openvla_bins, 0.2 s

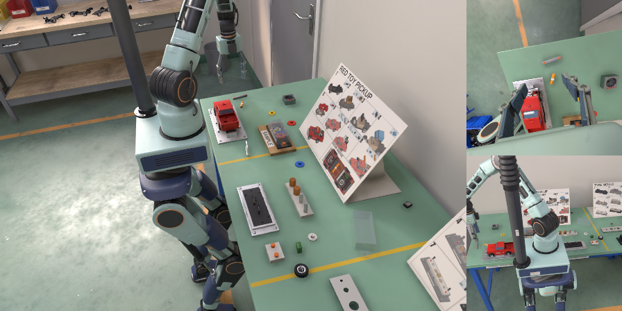R -3 -344 1537, 9 78 62, 95 -25 18, 86. Base. Camera 835, -9 -77 -63

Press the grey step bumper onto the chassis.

148 131 156 127 121 122 159 128 128 128
